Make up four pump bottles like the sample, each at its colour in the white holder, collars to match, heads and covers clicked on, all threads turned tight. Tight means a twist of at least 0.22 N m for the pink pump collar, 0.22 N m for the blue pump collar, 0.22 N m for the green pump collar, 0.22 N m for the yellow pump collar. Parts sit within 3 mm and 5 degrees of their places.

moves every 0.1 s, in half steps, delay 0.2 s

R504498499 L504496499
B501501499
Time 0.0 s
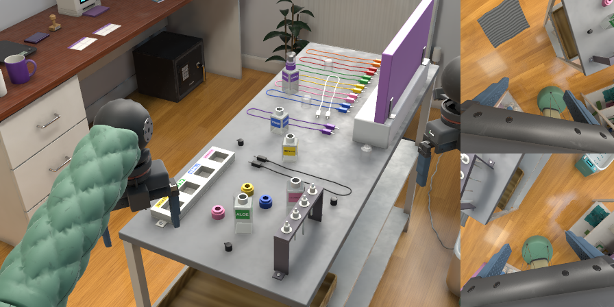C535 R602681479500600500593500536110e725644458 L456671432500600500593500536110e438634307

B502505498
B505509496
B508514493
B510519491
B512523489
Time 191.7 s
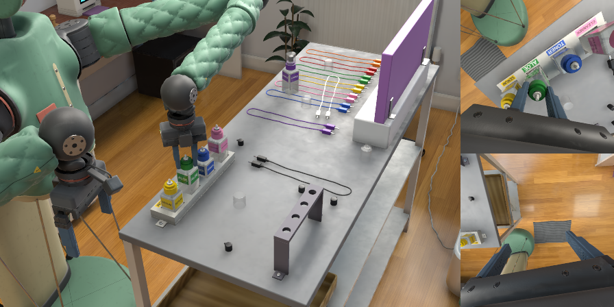C535 R429681444500600500468500405110e320665393 L462724552500600500597500524033e506650669

L499498502500534500500
L499498502500532500500
L499498502500522500500
L499498502499510498500
hold
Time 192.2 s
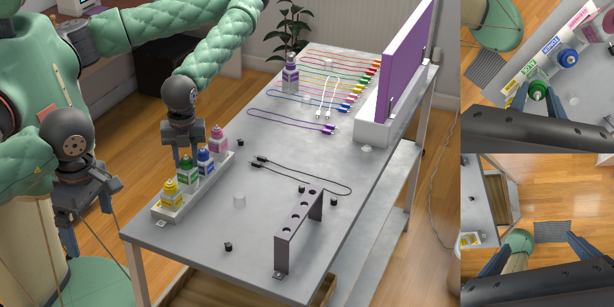C535 R429681444500600500468500405110e321665393 L462724552500600500600500504035e506651669

hold
L499498502500502500516
hold
hold
hold
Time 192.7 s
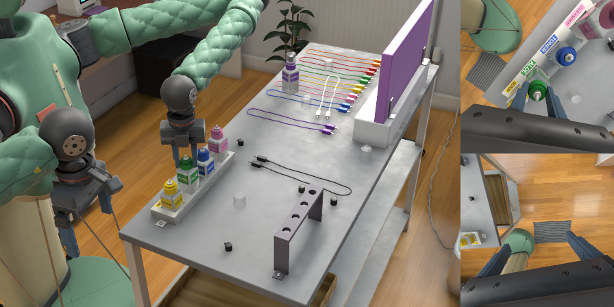C535 R429681444500600500468500405110e320665393 L462724552500600500600500501035e506651669

L499490502
L499478502e499490496
L498458501500496500500e495472495
L495436495500486500500
L489432484500468500500
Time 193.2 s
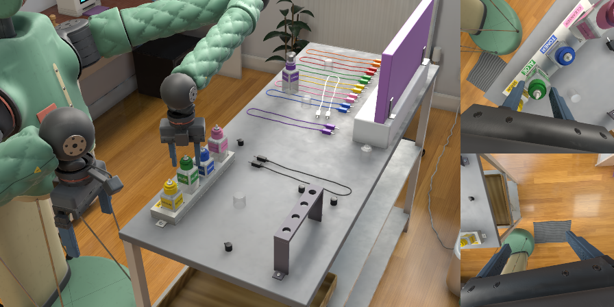C535 R429681444500600500468500405110e320665393 L462722552500600500600500500050e506650669

L484450473500444500500
L480472464500430500500e501466450
L478492465500426500500e500468446
L478504465500424500500e502478446
L478516465500424500500e503488443
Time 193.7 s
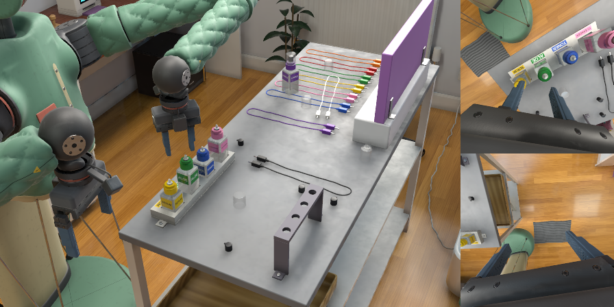C535 R429681444500600500468500405110e320665393 L458709546500600500592500538050e504639663

L480534466498428499500
L481556470498434499500
L486564479500452500500
L493560491500478500500e509530466
L496550501500494500500e509530481
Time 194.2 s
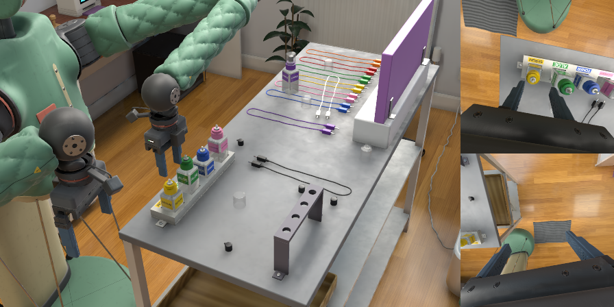C535 R429681444500600500468500405110e321665393 L453717536500600500546500589050e505636648

L497536503e509528487
L499522502e506520490
hold
hold
hold
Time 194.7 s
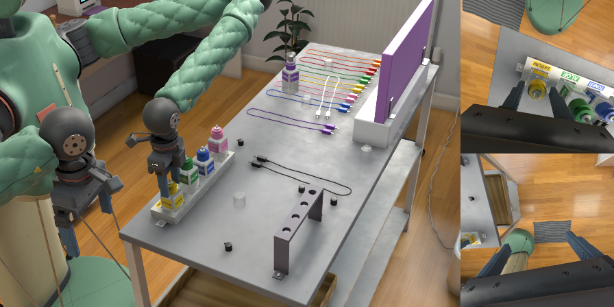C535 R429681444500600500468500405110e321664393 L452730535500600500536500593050e507642643

L499498502
L499498502500500500475
hold
hold
hold
hold
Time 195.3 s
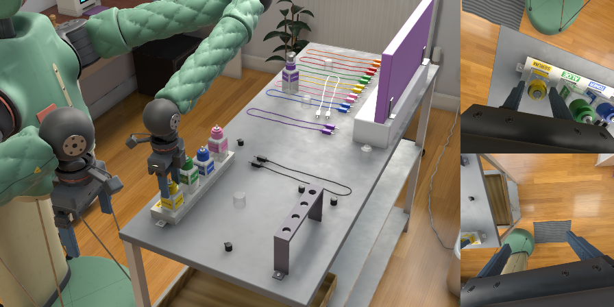C535 R429681444500600500468500405110e321665393 L452730535500600501537500593038e507642643

hold
L499498502498514501500
L499498502498538501500
L499498502500562500500e503512495
L497498503500578500500
L497498503500584500500
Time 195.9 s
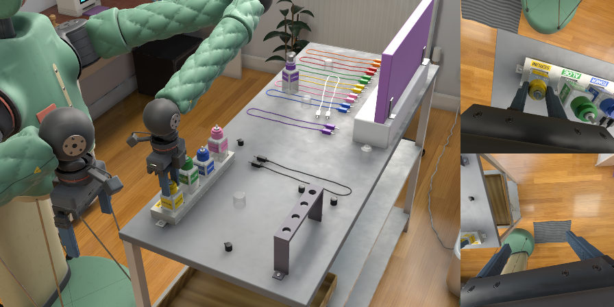C535 R429681444500600500468500405110e321665393 L452730535500600500548500588034e507643644

L499498502500574500500e505518496
L499498502500552500500
L499498502500524500500
hold
hold
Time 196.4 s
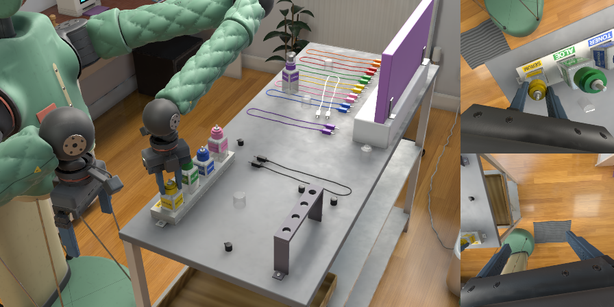C535 R429681444500600500468500405110e321664393 L452730535500600500591500542035e508646644

L499498502500504500516
hold
hold
hold
L499496502
L499486502
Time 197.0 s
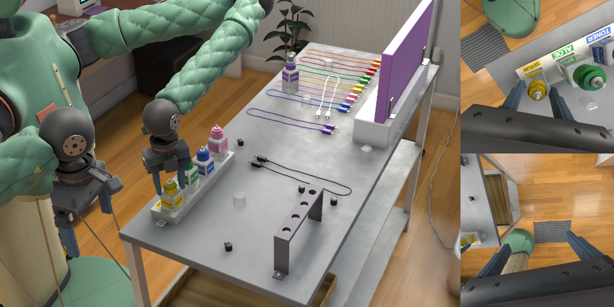C535 R429681444500600500468500405110e321664393 L452730535500600500592500539050e508646644

L499474502499500498484
L499454502e495476504
L504440499498498501500e491470507
L525452478498490501500
L548480456500480500500
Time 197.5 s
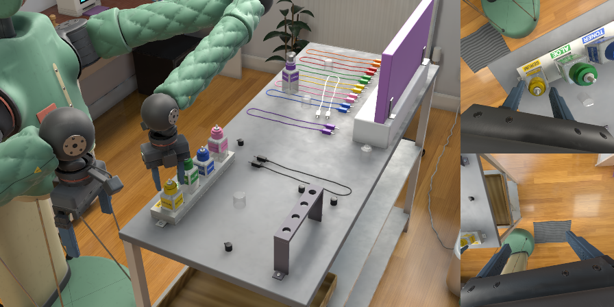C535 R429681444500600500468500405110e321665393 L452725535501600500592499538044e507642645

L564512441500474500500e505518457
L570538437500472500500e507530450
L570548437500474500500e508540448
L568552438499474498500e508542446
L568556440499472498500e505542443
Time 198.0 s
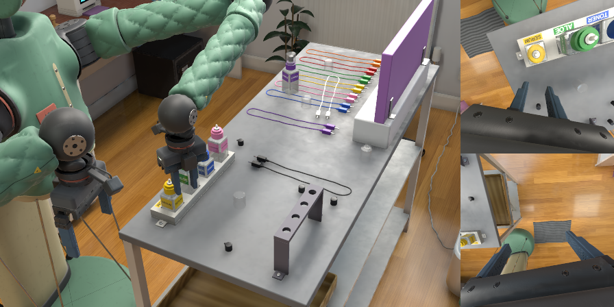C535 R429681444500600500468500405110e321664393 L465723522500600500584500555034e507642639

L565556443498474499500e503544443
L556550449498478499500e503544449
L546542458499480498500e501540452
L532530472499486498500e500532463
L519518484498492499500e499522473
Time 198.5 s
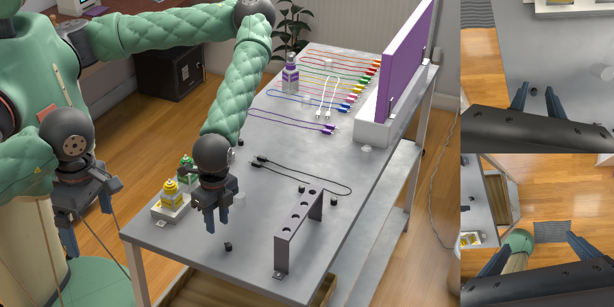C535 R429681444500600500468500405110e321664393 L484738505500600500568500573034e508652626

L509506493e500514484
Le499508490
hold
hold
L499508502
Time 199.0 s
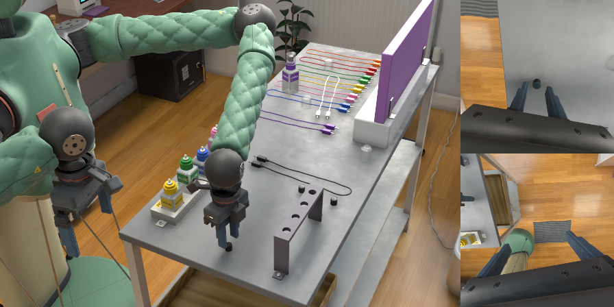C535 R429681444500600500468500405110e321664393 L489743500500600500562500578034e508655622

L499520502
L499524502
L499520502500500500474
L498512501
hold
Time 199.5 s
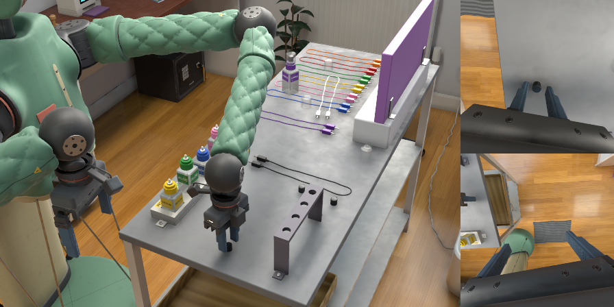C535 R429681444500600500468500405110e321665393 L489747500500600500562500578034e508658621

hold
hold
hold
L499494502
L499484502
L497470505
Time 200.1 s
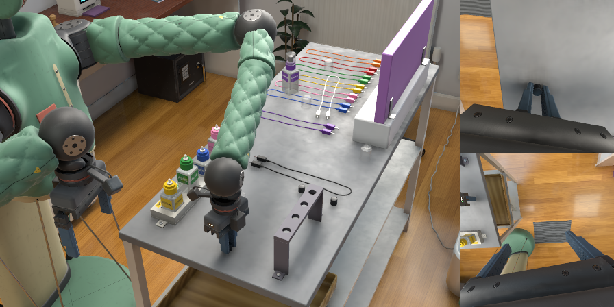C535 R429681444500600500468500405110e321665393 L489749500500600500562500578017e508659621

L489448513e497474505
L475428523500498500500e496460516
L454422542500494500500e497460526
L436428559501492502500e497460540
L426432570501492502500
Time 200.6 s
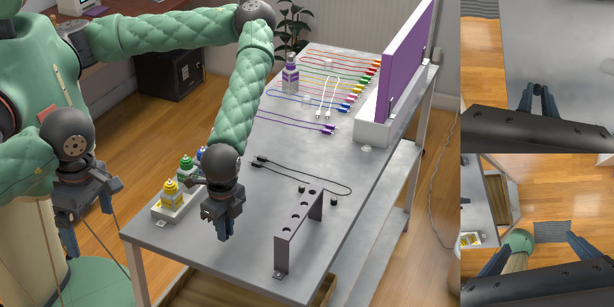C535 R429681444500600500468500405110e321665393 L486739503500600500562500579017e507652624

L423438573500492500500
L421444574500492500500e493464541
L421452574502492501500e492462540
L426460570502492501500e493472533
L436472559501492502500e495484528
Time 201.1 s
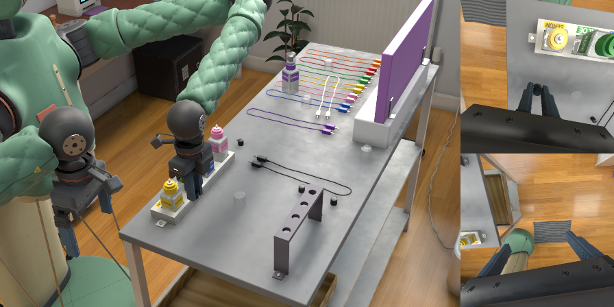C535 R429681444500600500468500405110e321665393 L467721521501600499556500583017e506639638

L452484544501494502500
L471492529
L485496514
hold
hold
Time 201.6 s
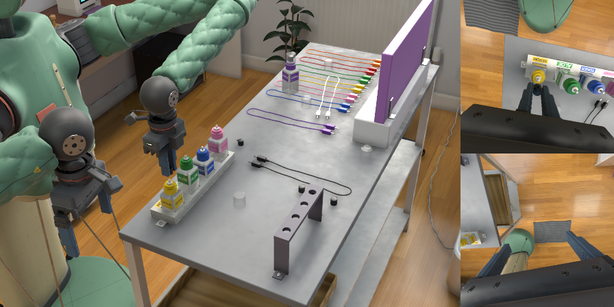C535 R429681444500600500468500405110e321665393 L452715534500600500551500586017e504633646

hold
L497508503
L497520505
L499526504500502500500
L499528502
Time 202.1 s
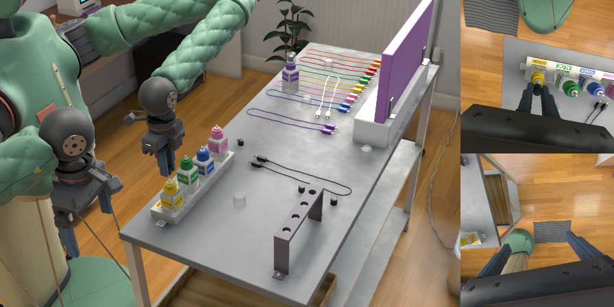C535 R429681444500600500468500405110e321665393 L452717535500600500551500586017e504634646

L499528502
L499526502e506518490
L499524502e503514489
L497526503
L497526503
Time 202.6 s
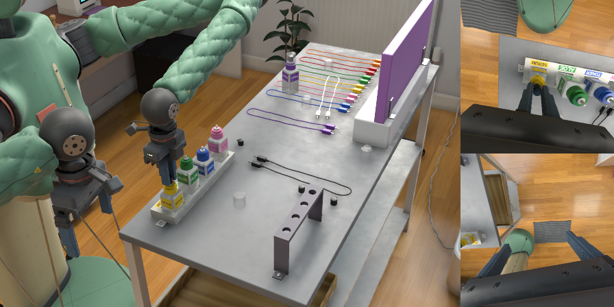C535 R429681444500600500468500405110e321665393 L452723535500600500552500586017e506638645

L499518502
L499504502
L499494502
L499484502
L499474502
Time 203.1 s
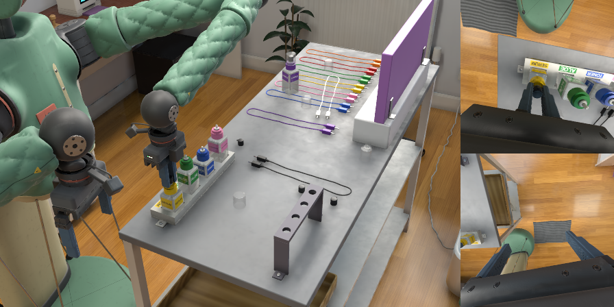C535 R429681444500600500468500405110e321665393 L452725535500600500552500586017e506638644

L497480503
hold
hold
hold
L499504502
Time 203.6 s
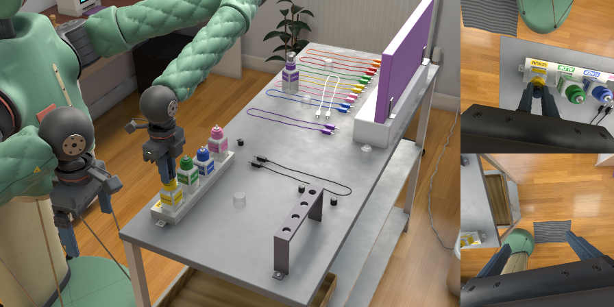C535 R429681444500600500468500405110e321665393 L452722535500600500552500586017e505637645

L499510502
L499512502
L499510502500500500516
hold
L499500502
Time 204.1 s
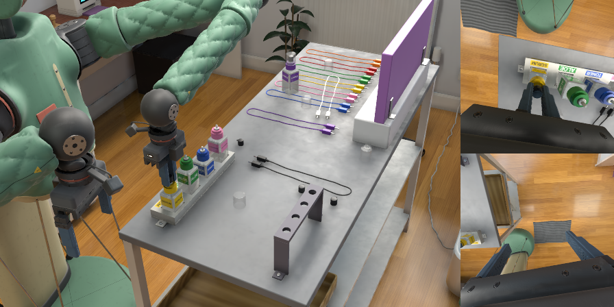C535 R429681444500600500468500405110e321665393 L452724535500600500552500586017e506638645

hold
L499496502
L499486502e499492496
L501472502
L512454505500492500500
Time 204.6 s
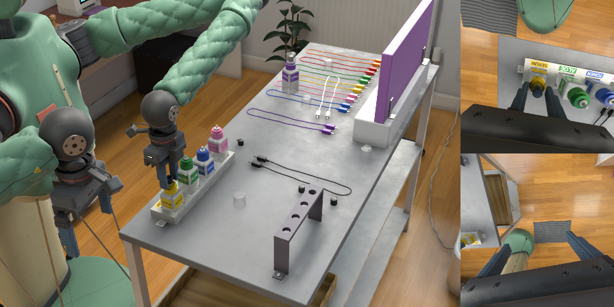C535 R429681444500600500468500405110e321665393 L452724535500600500552500586033e506639644

L532448510500480500500
L566468519500462500500e494490547
L597498527499446498500e497504555
L607518528500440500500e500518552
L611528527500436500500e502524545
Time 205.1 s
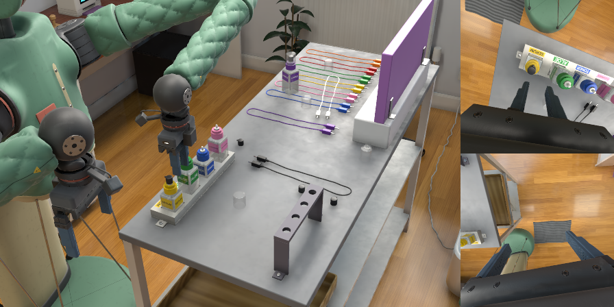C535 R429681444500600500468500405110e321665393 L463716537500600500532500595033e504633652

L607532526499438498500e502524539
L605534527499438498500e502524531
L603534527499440498500e504530522
L601536526499442498500e505528517
L603540525500440500500e505528511
